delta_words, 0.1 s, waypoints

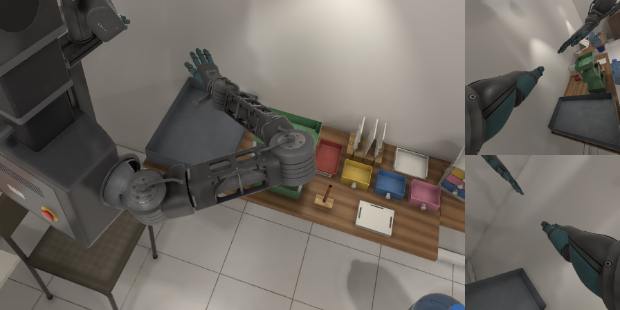R -36 1014 1078, -15 87 47, -29 -49 82, 29, tips 55 104 74, 26 143 97, 4 153 102, -18 145 97. L -369 969 1206, 35 93 13, -88 37 -29, 28, tips 55 -104 74, 26 -140 101, 4 -154 102, -17 -145 97. Base. Camera 1500, 5 79 61, 100 -6 0

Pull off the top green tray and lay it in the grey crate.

R left 1 tipaway 0 close 1t500499500i500500500m500500500r500500500 L right 0 tipaway 0 open 1t500500500i501497496m500500500r500500500 B515503400
